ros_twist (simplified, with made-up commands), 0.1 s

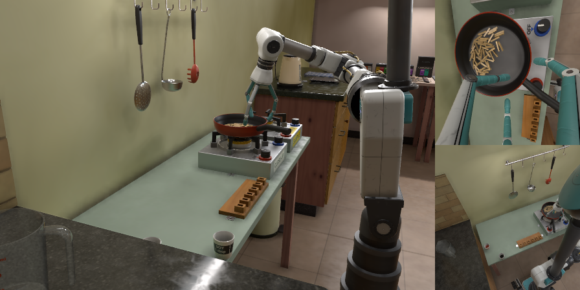R 466 -417 995, 23 -15 -96, -79 55 -27, 81, tips 0 0 195, 61 35 200, -61 35 201. Camera 142 1017 1357, 29 -90 -31, -95 -31 1

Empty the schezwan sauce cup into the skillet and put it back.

twist: {linear: {x: 0.027, y: 0.218, z: 0.020}, angular: {x: 0.20, y: -0.03, z: -0.20}}
gripper: {position: 0.073}
thumb: {thumb_x: 0.000, thumb_y: -0.017, thumb_z: 0.000}
index: {index_x: 0.000, index_y: 0.000, index_z: 0.000}
middle: {middle_x: 0.000, middle_y: 0.000, middle_z: 0.000}
